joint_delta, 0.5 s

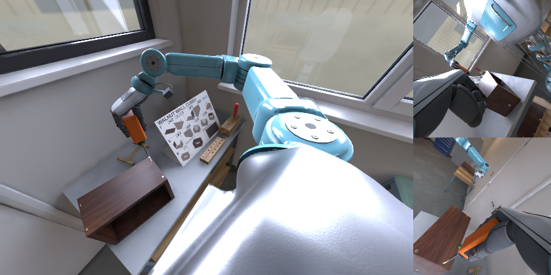R joints 90 64 -82 104 112 -56 -31, 469 -221 1165, 6 12 -99, 41 90 14, 38, tips 12 12 128, 23 65 129, 3 64 135. L joints 75 52 -76 71 137 -80 -101, 481 246 1088, 9 -36 -93, 32 89 -32, 0, tips 21 -44 81, 17 -48 124, 6 -43 74. Torso joints 418. Base. Head -57 46. Camera 79 -68 1476, 38 -59 -71, -84 -54 0

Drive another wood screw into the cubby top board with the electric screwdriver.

R492502498504496508498485t500516500i499491499m501487496 L500500500501500500500500t501499500i500500500m500500500 B500500500 E501500
